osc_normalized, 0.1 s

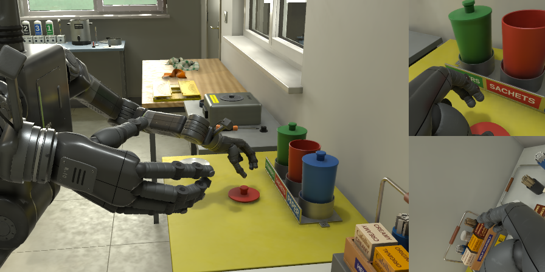R 383 -469 460, 64 76 -8, 70 -63 -34, 96, tips 15 -12 123, 21 106 124, 4 106 125, -13 107 122, -28 104 102. L 548 297 88, 48 -19 -86, -54 -83 -12, 42, tips 15 -18 124, 24 -75 126, 7 -75 125, -10 -40 66, -21 -39 59. Base. Camera 433 -979 662, -2 94 -34, 100 1 0

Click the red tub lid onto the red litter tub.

[0.000, 0.000, 0.000, 0.000, 0.000, 0.000, -1.00, 0.000, 0.000, 0.000, 0.000, 0.000, 0.000, 0.000, 0.000, 0.000, 0.000, 0.000, 0.000, 0.000, 0.000, 0.000, -0.020, -0.021, -0.033, 0.000, 0.000, 0.000, 0.12, 0.000, 0.000, 0.000, 0.000, 0.000, 0.000, 0.000, 0.000, 0.000, 0.000, 0.000, 0.000, 0.000, 0.000, 0.000, 0.000, 0.000, 0.000]
